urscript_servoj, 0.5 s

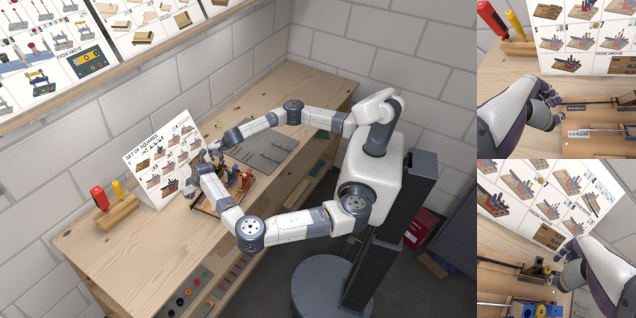R joints 82 15 -85 72 46 -81 78, 697 -61 122, 0 0 -100, 95 -32 0, 16, tips 15 25 124, 15 69 126, 6 43 74, -10 40 66, -21 39 59. L joints 86 36 -87 76 76 -62 67, 690 153 147, -13 -40 -91, -94 -25 24, 18, tips 15 -31 124, 21 -64 125, 4 -63 125, -12 -64 122, -27 -66 110. Torso joints 728. Base. Camera 172 970 1253, 26 -67 -70, -93 -36 -1
servoj([1.4237, 0.2704, -1.4887, 1.2556, 0.7971, -1.4115, 1.3602]) # right
rq_move(212) # right
set_thumb([0.015, 0.025, 0.124]) # right
set_index([0.015, 0.069, 0.126]) # right
set_middle([0.006, 0.043, 0.074]) # right
set_ring([-0.010, 0.040, 0.066]) # right
set_little([-0.021, 0.039, 0.059]) # right
servoj([1.5001, 0.6309, -1.5255, 1.3351, 1.3215, -1.0833, 1.1725]) # left
rq_move(207) # left
set_thumb([0.015, -0.031, 0.124]) # left
set_index([0.021, -0.064, 0.125]) # left
set_middle([0.004, -0.063, 0.125]) # left
set_ring([-0.012, -0.064, 0.122]) # left
set_little([-0.027, -0.066, 0.110]) # left
set_torso([0.728])
set_base([0.000, 0.000, 0.0000])

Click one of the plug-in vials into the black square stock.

servoj([1.4204, 0.3757, -1.4669, 1.3131, 0.7799, -1.5640, 1.5127]) # right
rq_move(247) # right
set_thumb([0.015, 0.032, 0.123]) # right
set_index([0.016, 0.061, 0.124]) # right
set_middle([0.006, 0.044, 0.073]) # right
rq_move(206) # left
set_base([0.000, 0.000, 0.0001])
